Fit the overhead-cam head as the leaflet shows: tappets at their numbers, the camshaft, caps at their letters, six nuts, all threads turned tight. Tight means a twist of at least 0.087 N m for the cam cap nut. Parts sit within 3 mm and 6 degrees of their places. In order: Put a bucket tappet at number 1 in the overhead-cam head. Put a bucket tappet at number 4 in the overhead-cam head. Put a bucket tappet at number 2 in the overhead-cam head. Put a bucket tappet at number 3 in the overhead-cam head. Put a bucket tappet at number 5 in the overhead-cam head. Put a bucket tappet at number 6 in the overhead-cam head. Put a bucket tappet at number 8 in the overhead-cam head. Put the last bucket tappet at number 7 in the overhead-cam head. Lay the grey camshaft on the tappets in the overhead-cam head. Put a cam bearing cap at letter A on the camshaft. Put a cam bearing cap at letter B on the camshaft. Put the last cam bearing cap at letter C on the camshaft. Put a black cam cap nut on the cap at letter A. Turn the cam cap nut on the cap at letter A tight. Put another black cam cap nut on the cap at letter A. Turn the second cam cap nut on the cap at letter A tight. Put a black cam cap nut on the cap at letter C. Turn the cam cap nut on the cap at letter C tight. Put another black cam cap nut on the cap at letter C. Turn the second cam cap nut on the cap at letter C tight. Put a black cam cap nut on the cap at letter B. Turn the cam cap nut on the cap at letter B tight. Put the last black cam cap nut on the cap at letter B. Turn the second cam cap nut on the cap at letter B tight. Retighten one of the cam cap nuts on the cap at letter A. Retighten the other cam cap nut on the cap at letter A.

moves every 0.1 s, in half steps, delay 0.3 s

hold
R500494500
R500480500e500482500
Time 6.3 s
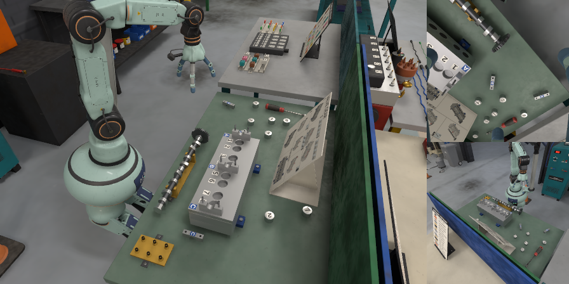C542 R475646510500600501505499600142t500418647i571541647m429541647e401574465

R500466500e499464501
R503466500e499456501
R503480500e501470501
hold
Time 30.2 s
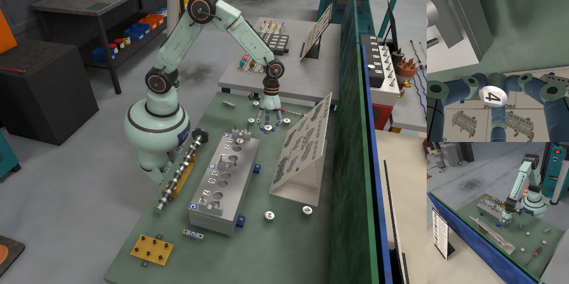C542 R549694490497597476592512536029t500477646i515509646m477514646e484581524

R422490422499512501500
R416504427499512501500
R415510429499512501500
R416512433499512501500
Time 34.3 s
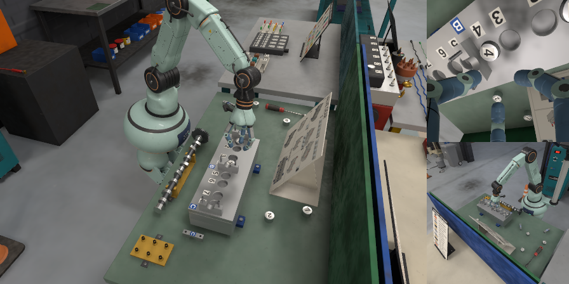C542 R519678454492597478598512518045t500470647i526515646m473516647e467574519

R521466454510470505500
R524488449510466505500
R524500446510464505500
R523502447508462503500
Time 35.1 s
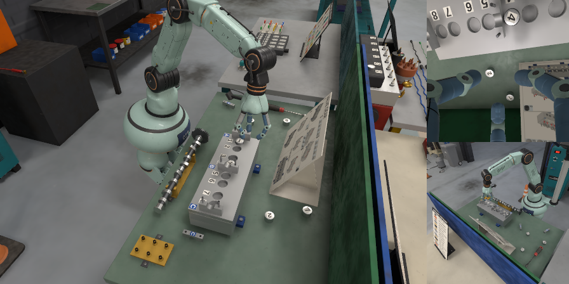C542 R527660438494599485581513557046t500469647i527515646m473516647e474580507

R524502449507462502500
R524502449506462500500
R524504449507462499500
R524512446509464498500
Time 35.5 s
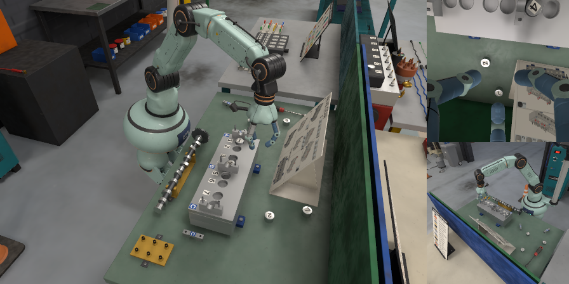C542 R533660427496600491562509578046t500469647i527515646m473516647e480589496

R524536446507464499500
R525562450507466499500
R522586462504474499500
R514602474503482497500
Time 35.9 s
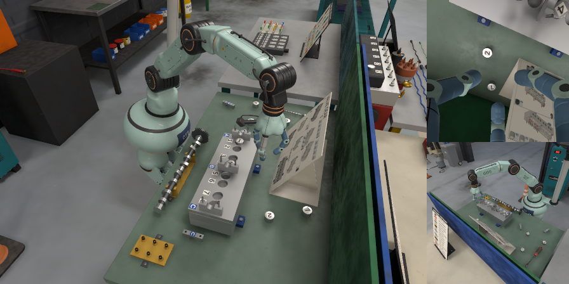C542 R538661415498600496538504592046t500469647i527515646m473516647e486603484

R509610484501490499500
R506612489499494499500
R506610492499496499500
R505612493
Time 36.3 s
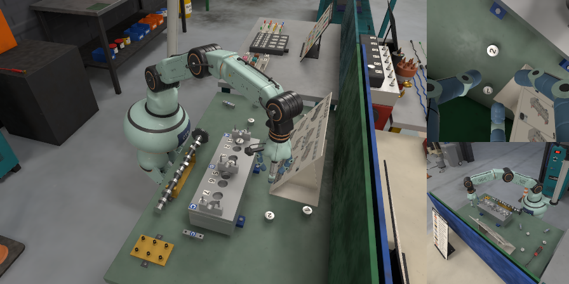C542 R542681408499600500521500598046t500469647i527515646m473516647e490616476

R506610492500498500500
R506604492500496500500
R505584493499496499500
R503558497
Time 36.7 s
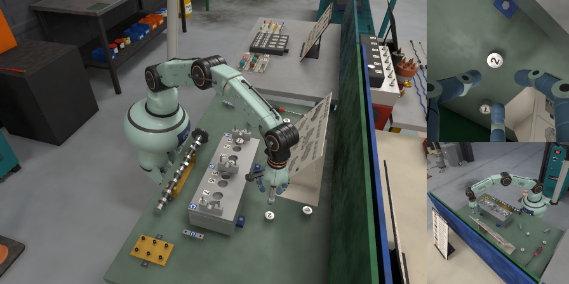C542 R544705406499600500519500598046t500469647i527515646m473516647e492625472

R501528499
hold
R500500500
hold
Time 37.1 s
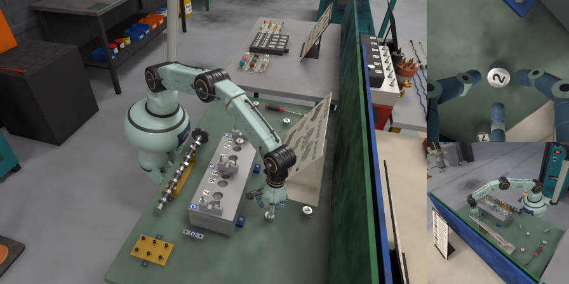C542 R545721405500600500516500599046t500469647i527515646m473516647e494633470

R500502500
R503518503
R505534506
R505540506
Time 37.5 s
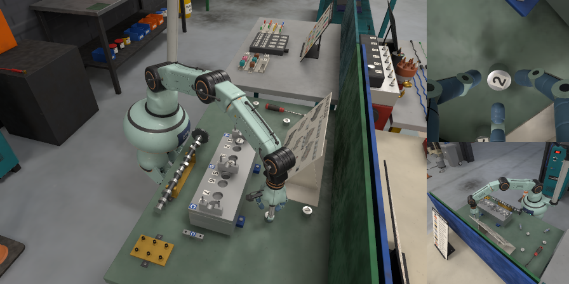C542 R545722405500600500516500599046t500469647i527515646m473516647e494633470

R503534503
R501522501501498499500
hold
R499500499500500500500
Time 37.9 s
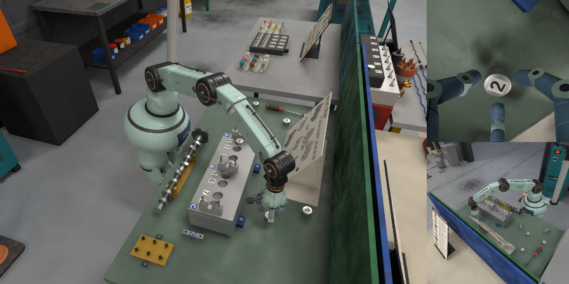C542 R546728406500600500516500599046t500469647i527515646m473516647e495637470

Rt500506500i496498500m504497500
hold
Rt500506500i496498500m504497500
Rt500506500i496498500m505498500
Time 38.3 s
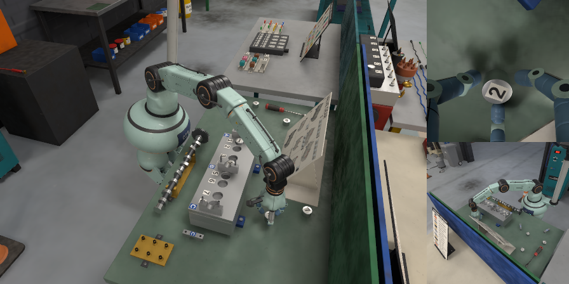C542 R546730406500600500516500599045t500470647i527515646m473516647e495638470

Rt500506500i496498500m505498500
Rt500506500i496498500m505498500
Rt500503499i497498499m503498499
Rt500508496i491494496m510494495
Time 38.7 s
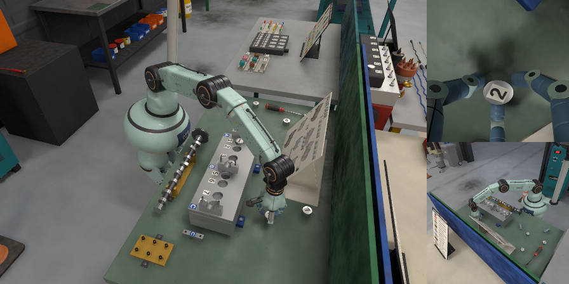C542 R546730406500600500516500599033t500477647i522513647m478513647e495638470

Rt500512493i485491492m516490491
Rt500514493i483490491m517489491
Rt500513494
Rm516490492
hold
Ri484491493
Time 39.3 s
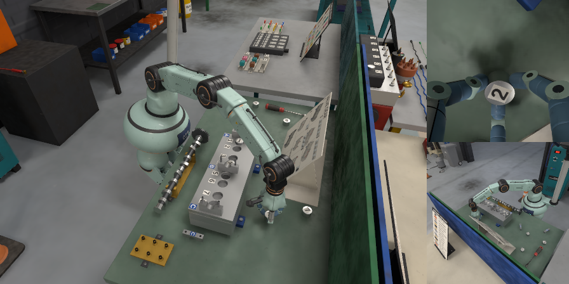C542 R546730406500600500516500599029t500479646i521512646m480512646e495638470

hold
R500496500
R500482503
R498464507
R494450524500502500500
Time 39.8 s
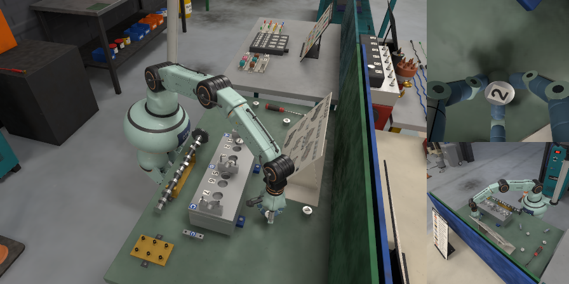C542 R546730406500600500516500599029t500479646i520512646m480512646e495637470

R491440543500506500500
R487434563500506500500
R485434573501506501500
R484434578501508501500
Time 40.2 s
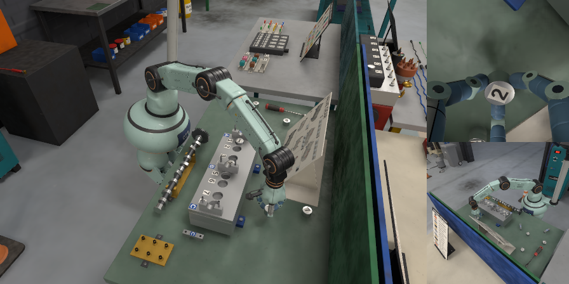C542 R544720411500600500518500598029t500479646i520512646m480512646e494625474

R484436578501508501500
R482436578501508501500
R480436580501508501500
R476442584501506501500
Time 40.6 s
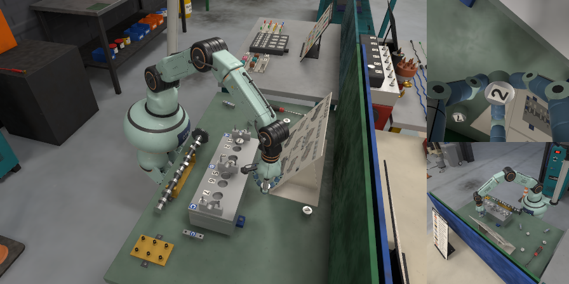C542 R541706427500600500523500597029t500479646i520512646m480512646e490604486

R470452586501506501500
R461464589503506500500
R456476588503506500500
R450486588
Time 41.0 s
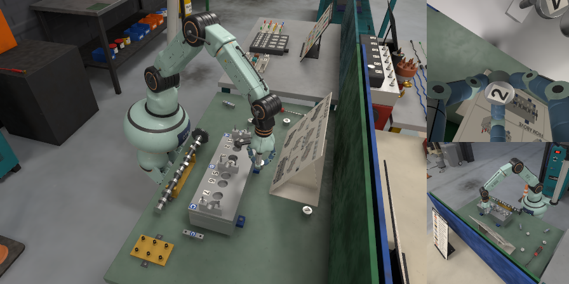C542 R535694445500600499528501596029t500479646i520512646m480512646e483589500

R447496585501502501500
R453510574501504501500
R461522559
R477532537
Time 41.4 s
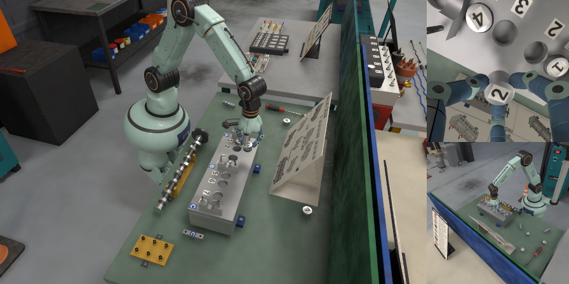C542 R524691464501600500531500595029t500479646i520512646m480512646e473578512

R491534516
R498524504
hold
hold
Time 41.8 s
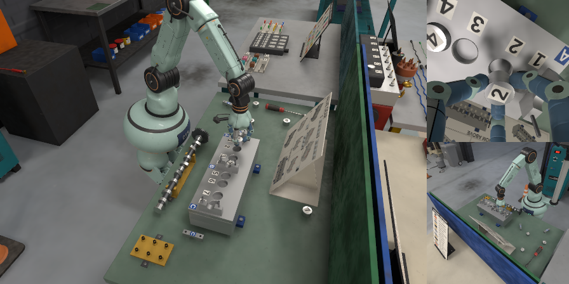C542 R519697473500600500533500594029t500479646i520512646m480512646e471576515

hold
R496510498t500512495i484492492
R493520495500500503500
R495520497
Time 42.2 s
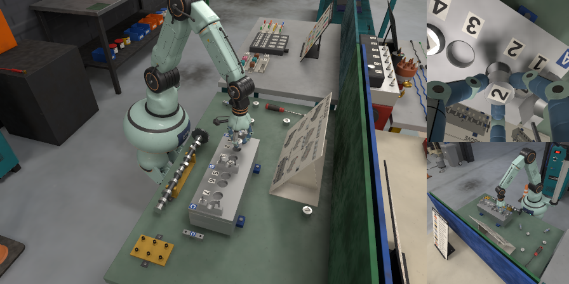C542 R519698473500600500533500594029t500479646i520512646m480512646e472577515

R499516499
R499516501
R499516501t500509496i488493494m512492494
R500512500t500503499i496497498m504497498
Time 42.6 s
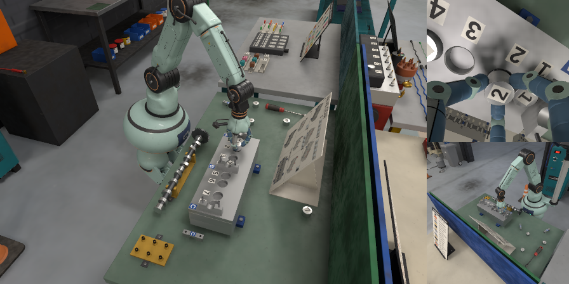C542 R518702472499600500533500594029t500479646i520512646m480512646e474578513

Rt500499500i501500500m499500500
Rt500497500i503501500m498502500
Rt500496500i503502500m497502500
hold
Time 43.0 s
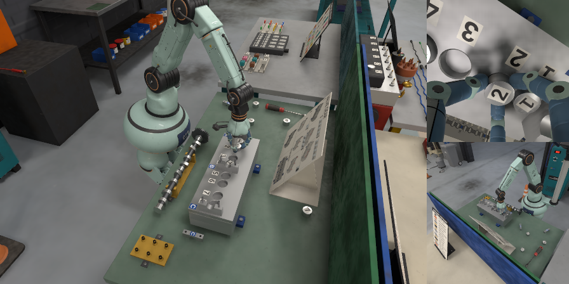C542 R518705472499600500533500594030t500479647i521513646m479512646e475579512

Rt500498500i501501500m498501500
Rm498501500
Ri499499500
hold
hold
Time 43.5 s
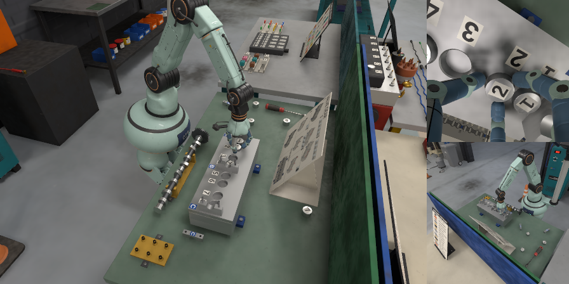C542 R518705472499600500533500594038t500474647i523514646m475514646e475579512

R501480499
R504458499
R516436494t500498500i501500500m501499500
R532424490t500493500i505503500m497502500
R551424500499500499500
R567434515497498497500
